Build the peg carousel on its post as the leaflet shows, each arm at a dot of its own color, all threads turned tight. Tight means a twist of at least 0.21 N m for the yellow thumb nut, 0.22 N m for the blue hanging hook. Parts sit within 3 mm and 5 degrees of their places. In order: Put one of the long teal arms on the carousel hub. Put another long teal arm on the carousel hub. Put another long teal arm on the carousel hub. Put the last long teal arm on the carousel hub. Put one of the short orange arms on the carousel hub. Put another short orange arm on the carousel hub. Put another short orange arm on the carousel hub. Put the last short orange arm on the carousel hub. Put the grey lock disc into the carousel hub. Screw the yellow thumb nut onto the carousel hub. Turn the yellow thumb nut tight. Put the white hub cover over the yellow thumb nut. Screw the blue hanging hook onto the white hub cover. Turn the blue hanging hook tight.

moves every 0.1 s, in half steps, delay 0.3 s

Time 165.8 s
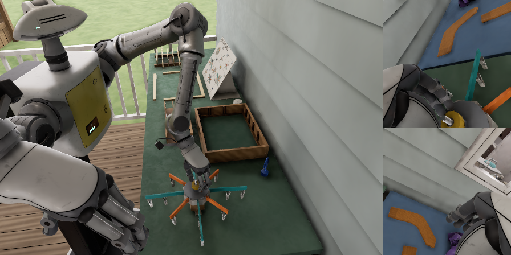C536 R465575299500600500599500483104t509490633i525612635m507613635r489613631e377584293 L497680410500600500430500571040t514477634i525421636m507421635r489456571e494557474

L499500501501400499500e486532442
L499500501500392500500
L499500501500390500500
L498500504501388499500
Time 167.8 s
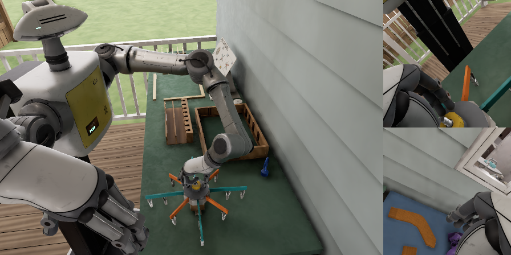C536 R465575299500600500599500483104t509490633i525612635m507613635r489613631e377585293 L496680410501600501600499495040t514477634i525421636m507421635r489456571e504596480

L500498503497418500500
L498498504497434500500
L498498504497452500500
L500498503497470500500
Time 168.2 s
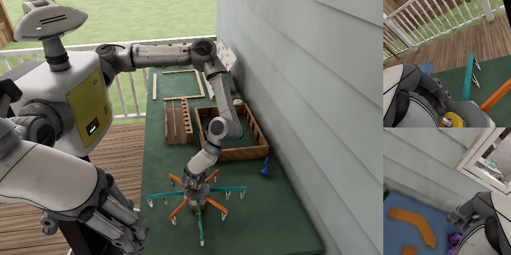C536 R465575299500600500599500483104t509490633i525612635m507613635r489613631e377585293 L496680410500600501574499568040t514477634i525421636m507421635r489456571e506593500

hold
hold
Lt500498500i500502500m500502500
Lt501494500i500506500m500505500
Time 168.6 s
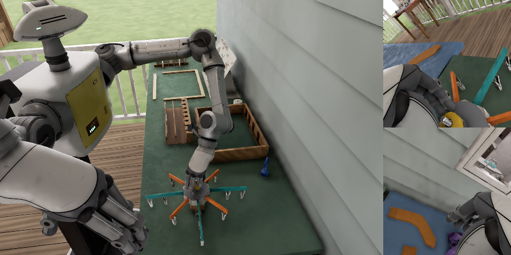C536 R465575299500600500599500483104t509490633i525612635m507613635r489613631e377585293 L496680410500600500542500591040t514477634i525421636m507421635r489456571e506587506

Lm500505500
Lt501495500i500506500m500505500
Lt501496500i500506500m500505500
Lt501496500i500506500m500505500
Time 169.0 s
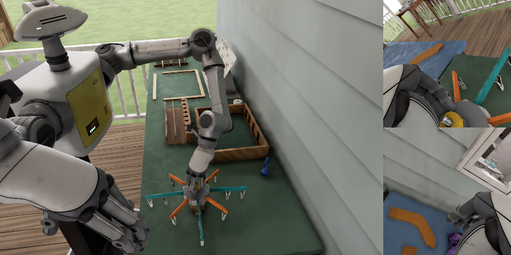C536 R465575299500600500599500483104t509490633i525612635m507613635r489613631e377585293 L497680410500600500542500591033t515474634i525425636m507425635r489456571e506587506

Lt500497499i500502499m500502499
Lt501490497i499504498m500504498r500500498
Lt501484495i499507497m499507497r500500497
Lt501483495i499509497m499508497r500500497
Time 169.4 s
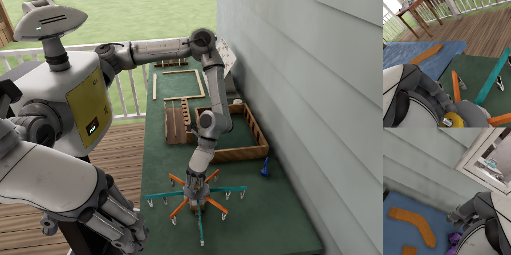C536 R465575299500600500599500483104t509490633i525612635m507613635r489613631e377585293 L496680410500600500542500591026t515471635i526430636m507429636r489456571e506587506

Lt501484496m499509497r500500497
L497496503500516500500t501484496r500500497
L497498503500534500500t501484496m500508497r500500497
L499498501500554500500t501484495r500499497
L499498501500572500500t501484495r500499497
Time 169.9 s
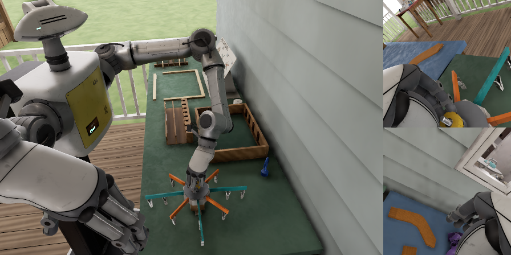C536 R465575299500600500599500483104t509490633i525612635m507613635r489613631e377585293 L497680410500600500544500590023t515469634i526430635m506429635r489456567e506588506

L499498501500586500500t501484495r500499497
L499498501501596499500t501484495r500499497
L497498500501602499500t501484496
L496498501501604499500t501484496r500499499e482506390
